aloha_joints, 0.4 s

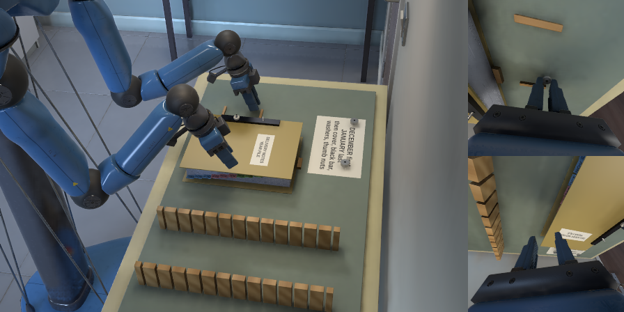R joints -29 11 123 0 -110 0, 478 2 159, 37 20 -91, -47 88 0, 36. L joints 25 2 113 7 -98 -23, 469 369 37, 31 0 -95, -1 100 0, 15. Torso joints 668. Base. Camera 792 -1097 1214, -19 71 -68, 98 21 -6
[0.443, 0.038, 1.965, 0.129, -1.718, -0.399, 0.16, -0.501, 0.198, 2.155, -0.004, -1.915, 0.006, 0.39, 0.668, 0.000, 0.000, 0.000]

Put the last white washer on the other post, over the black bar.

[0.292, 0.116, 2.064, 0.081, -1.878, -0.229, 0.00, -0.500, 0.198, 2.155, -0.003, -1.915, 0.006, 0.39, 0.668, 0.000, 0.000, 0.000]
